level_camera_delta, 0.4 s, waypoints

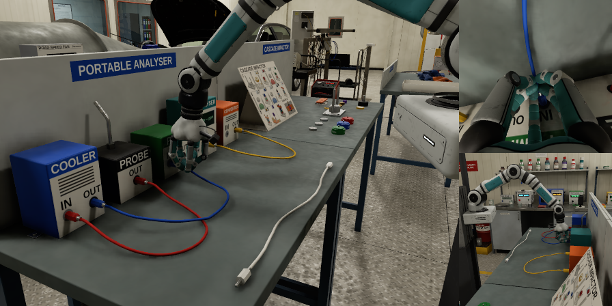R -123 373 983, -13 99 6, -98 -13 13, 7, tips 0 -12 145, 14 -6 146, 6 11 144, -9 6 144, -2 -3 141. Base. Camera 419, 0 32 95, 100 0 0

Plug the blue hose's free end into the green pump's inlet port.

R483496509505500510520t500527480i463514466m480470468r524474468l526511474 B501500500
